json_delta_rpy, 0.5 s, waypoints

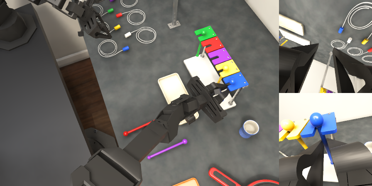R 660 -254 141, 95 4 -30, 4 -100 0, 7. L 412 117 175, 51 -19 -84, 7 98 -19, 31. Camera 311 -457 831, 13 42 -90, 89 -44 -8

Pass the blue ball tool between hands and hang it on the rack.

{"right": {"position": {"x": 4.3, "y": -0.4, "z": -0.1}, "rotation": {"roll": 0.3, "pitch": -0.4, "yaw": 0.1}, "grip": 0.46}, "left": {"position": {"x": -0.1, "y": 0.0, "z": 0.0}, "rotation": {"roll": -0.1, "pitch": 0.0, "yaw": 0.0}}}
